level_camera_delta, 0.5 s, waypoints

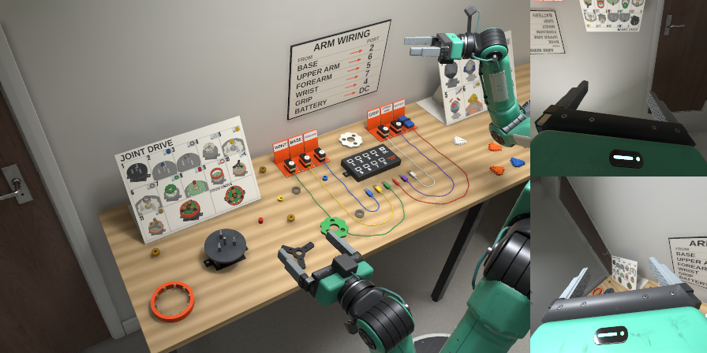R 402 625 1176, -99 7 12, 13 25 96, 110. L 88 729 570, -55 7 83, -83 -19 -53, 110. Base. Camera 1996, 0 69 72, 100 -1 0

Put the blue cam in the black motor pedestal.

R495501501500500500500 L496502501500500500500 B578553497
